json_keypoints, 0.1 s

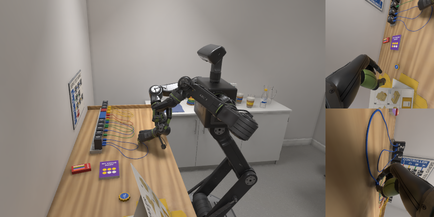R 453 -94 16, 19 -75 -63, 96 27 -2, 0, tips 11 37 123, 20 58 125, 7 44 68, -10 40 61, -21 40 55. L 375 363 335, 13 43 -90, -88 46 9, 8, tips 16 -30 125, 15 -62 126, 6 -43 74, -10 -40 66, -21 -39 59. Base. Camera 480 1314 781, -11 -93 -35, -99 10 3
{"right": {"points": [429.3, -4.2, 92.3, 442.9, -96.7, 16.4, 462.2, -91.3, 16.0], "thumb": [11.5, 37.3, 123.3], "index": [20.1, 58.4, 125.3], "middle": [6.6, 43.9, 68.1], "ring": [-9.7, 40.1, 60.8], "little": [-20.7, 40.3, 54.5]}, "left": {"points": [359.9, 312.2, 442.0, 363.3, 369.6, 335.8, 387.6, 356.9, 333.3], "thumb": [15.6, -30.2, 124.9], "index": [15.3, -62.3, 125.6], "middle": [6.3, -43.4, 74.2], "ring": [-9.8, -40.0, 65.8], "little": [-21.3, -39.0, 59.2]}, "base": [0.0, 0.0, 0.000]}

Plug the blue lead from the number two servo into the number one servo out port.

{"right": {"points": [428.0, -2.1, 94.8, 441.0, -94.3, 18.4, 460.5, -88.8, 17.8], "thumb": [19.8, 60.3, 114.3], "index": [19.6, 34.9, 114.3], "middle": [6.6, 43.9, 65.9], "ring": [-9.7, 40.1, 59.3], "little": [-20.8, 40.1, 53.1]}, "left": {"points": [360.2, 312.5, 441.9, 363.3, 370.0, 335.6, 388.1, 357.0, 333.1], "thumb": [15.4, -29.9, 124.9], "index": [16.0, -62.3, 125.6], "middle": [6.2, -43.7, 73.5], "ring": [-9.9, -40.4, 65.6], "little": [-21.1, -39.0, 59.3]}}
